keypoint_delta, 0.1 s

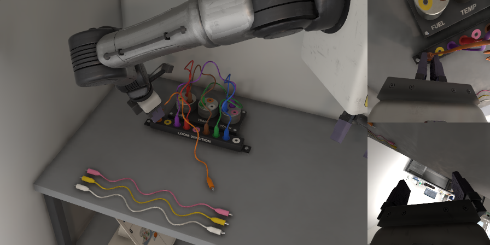R 399 844 864, -48 71 -52, 85 52 -6, 94. L -82 937 1090, 32 92 21, 55 0 -84, 11. Base. Camera 1827, 0 66 75, 100 0 0

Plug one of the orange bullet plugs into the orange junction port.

R499500499 L492503493492502507504502489 B500500500
